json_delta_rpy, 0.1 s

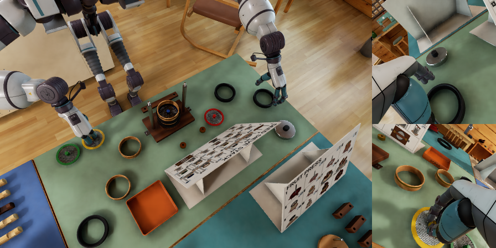R 620 -259 48, 0 0 -100, 100 5 0, 5, tips 22 46 153, 34 70 154, 9 72 154. L 824 596 59, 0 0 -100, -100 -8 0, 119, tips 22 13 151, 34 -128 154, 9 -130 155. Base. Camera 1147 -133 937, -37 27 -89, 51 86 5

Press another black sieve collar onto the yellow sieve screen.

{"right": {"position": {"x": -1.2, "y": 18.1, "z": 11.4}, "grip": 0.00}}
